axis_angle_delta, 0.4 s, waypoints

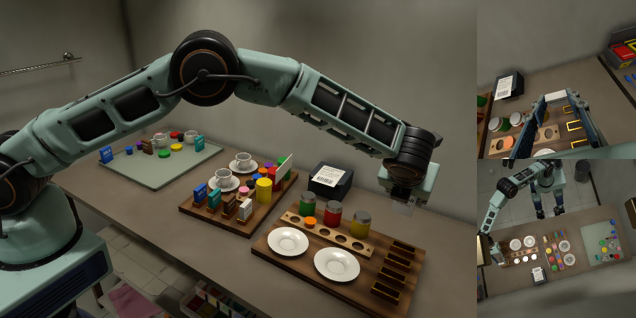R 622 -515 980, 71 -1 -71, -1 -100 0, 47. Base. Camera -110 -559 1424, 71 52 -49, 58 -81 -1

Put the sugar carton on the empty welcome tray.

position: 0.2 -2.4 -4.2; rotation: -0.52 -0.64 -0.57 0.8; gripper: 4.5
